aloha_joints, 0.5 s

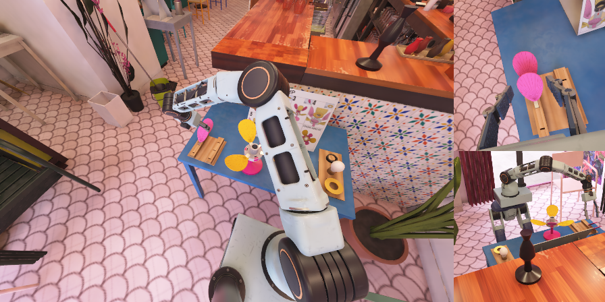R joints -32 62 47 80 -81 64 -74, 468 500 129, 49 -2 -87, -4 -100 0, 77. Torso joints 347. Base. Camera -14 160 732, 53 20 -83, 36 -93 0
[-0.550, 1.077, 0.820, 1.395, -1.418, 1.114, -1.286, 0.55, 0.347, 0.000, 0.000, 0.000]

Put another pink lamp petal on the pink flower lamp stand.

[-0.563, 1.169, 0.780, 1.358, -1.495, 1.063, -1.246, 0.56, 0.347, 0.000, 0.000, 0.000]
